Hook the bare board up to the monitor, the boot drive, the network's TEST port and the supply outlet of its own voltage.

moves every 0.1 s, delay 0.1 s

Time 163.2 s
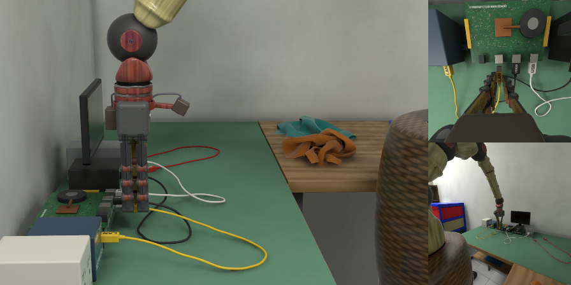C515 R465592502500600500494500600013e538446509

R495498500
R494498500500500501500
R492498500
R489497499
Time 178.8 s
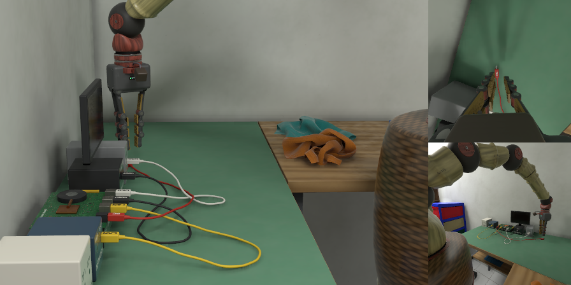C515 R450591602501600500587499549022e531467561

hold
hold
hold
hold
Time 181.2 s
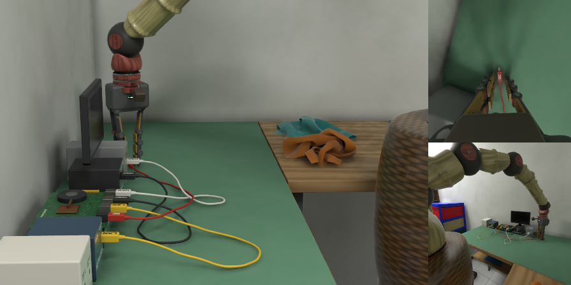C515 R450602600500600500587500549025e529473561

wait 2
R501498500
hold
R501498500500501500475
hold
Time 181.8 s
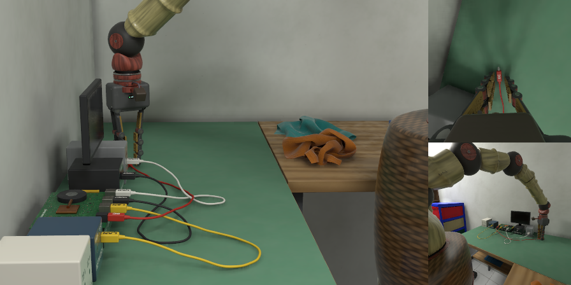C515 R450602600500600500587500549025e529473561

hold
hold
hold
hold
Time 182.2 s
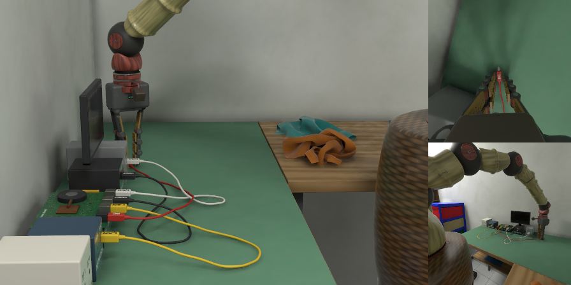C515 R450602600500600500588500548016e529473561

hold
hold
hold
hold
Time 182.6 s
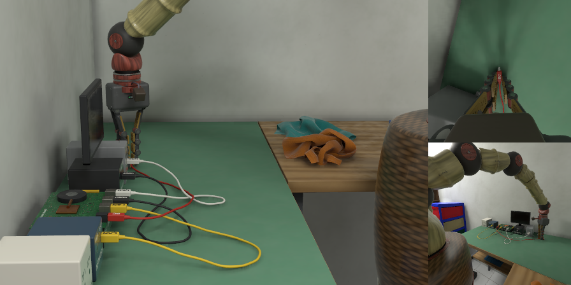C515 R450602600500600500588500548011e529473561

R505493500
R511484500
R523478500
R537477499499499500500
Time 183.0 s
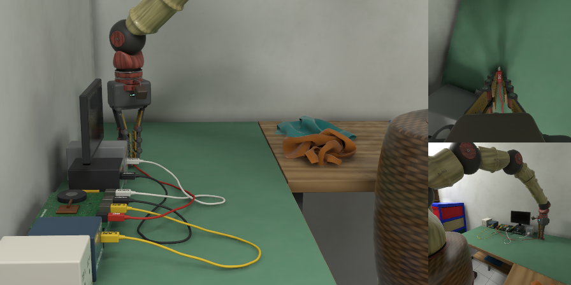C515 R452599600500600500588500548011e531470560

R549479499499497500500
R557480499500495500500
R561481496500493499500
R560481490500491498500
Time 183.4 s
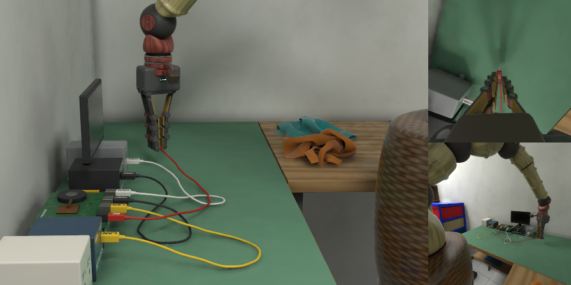C515 R471591599499600500586501551011e542453559

R553482480500490498500
R542486468500490499500
R529490455500490499500
R516493444499488499500
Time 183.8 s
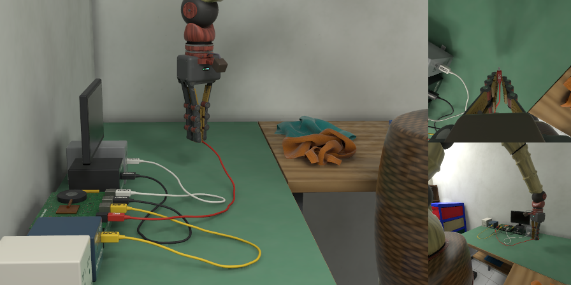C515 R493584591499600500578500563010e556438553

R505495437499487499500
R498497435499487499500
R495498434499486500500
R494498434499485500500
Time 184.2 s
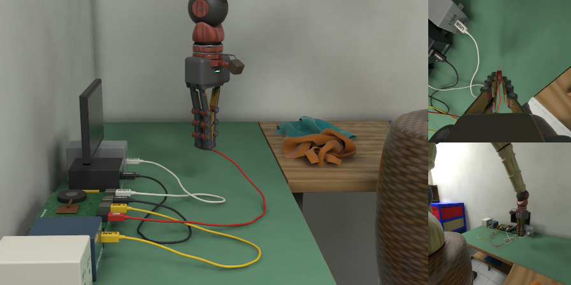C515 R496582565500600501565499576010e559432540

R494498434499485500500
R494499434499486500500
R494499434499486500500
R494498434498485500500
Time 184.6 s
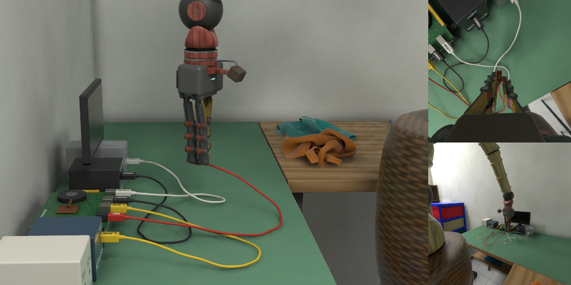C515 R493582537500600501548499588010e557430526

R494498434498485500500
R494498434499486500500
R494498434499487501500
R494499434499487501500
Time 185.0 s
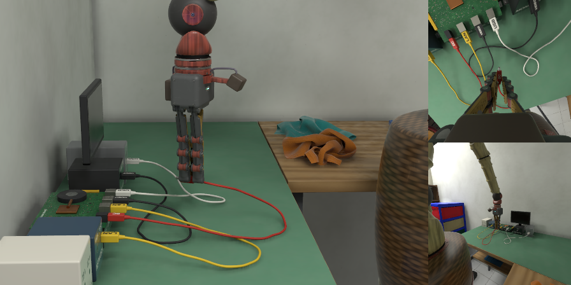C515 R490582510501600501528499596010e556431512

R494499434498487500500
R494498433498488500500
R493498433499489500500
R493498433499490500500
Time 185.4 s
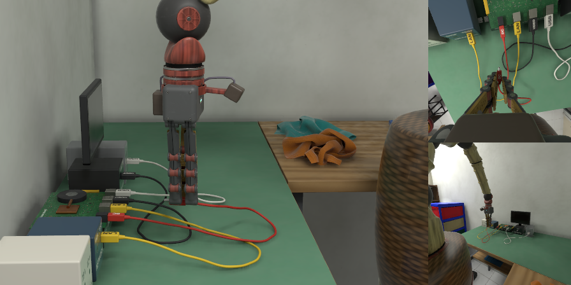C515 R487582482500600501510499599010e554433499

R494498433499491500500
R494498434499492501500
R493499437499495501500
R492501443499498500500
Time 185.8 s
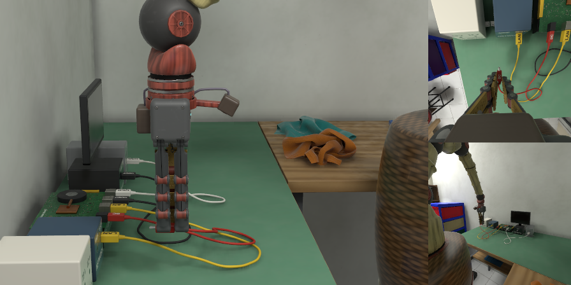C515 R484582454500600501497499600010e552438484

R486506455
R477513469
R474516482
R476515492
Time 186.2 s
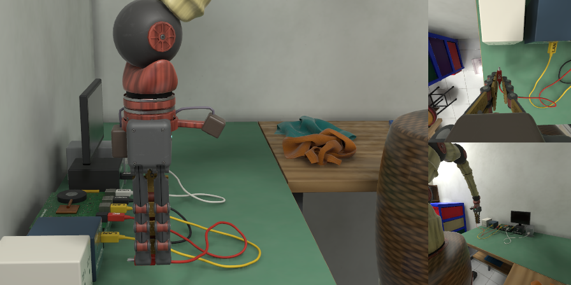C515 R478586435501600501495499600010e547447474

R483510497
R491504499499500501500
R497500499
R499500500
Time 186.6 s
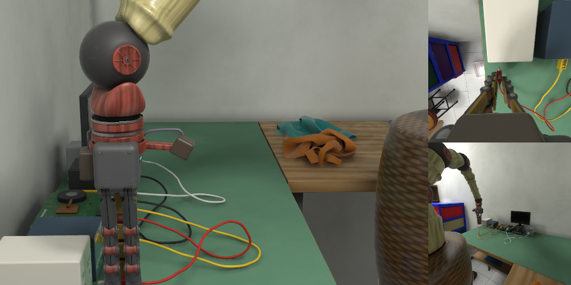C515 R470591433501600500495500600010e541454472

hold
R500500500
hold
hold
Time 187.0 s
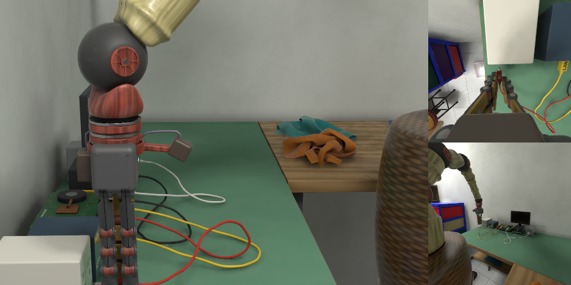C515 R469591432500600500495500600010e541455472

hold
R498498501
R495499501
R494499501
R495498500500500501500
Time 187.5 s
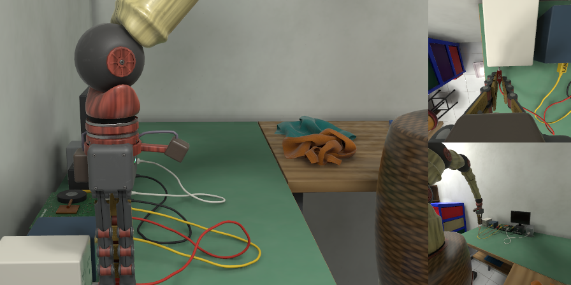C515 R468592433500600500495500600010e540456472

R495498500
R494498500
R492498500
R489497500
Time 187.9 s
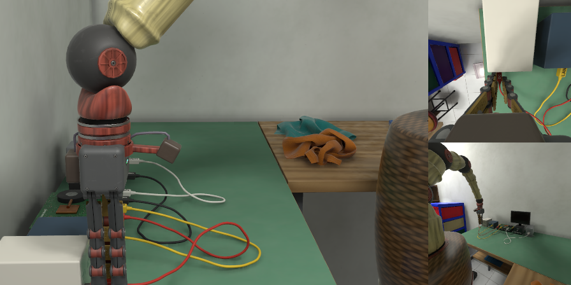C515 R465592433500600500494500600010e539457472

R488497500
R488497500
R489497500
R490497499
